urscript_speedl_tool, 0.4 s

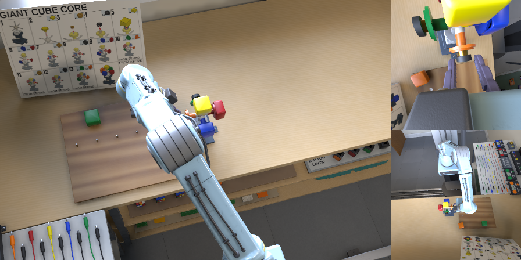R 18 1184 563, 60 80 -6, 25 -26 -93, 32. Base. Camera 1336, 6 92 40, 100 -6 0

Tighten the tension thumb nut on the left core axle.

speedl(in_tool([0.007, 0.008, 0.011, 0.09, 0.01, 0.07]), a=5)
rq_move(220)
set_base([0.000, 0.000, 0.000])
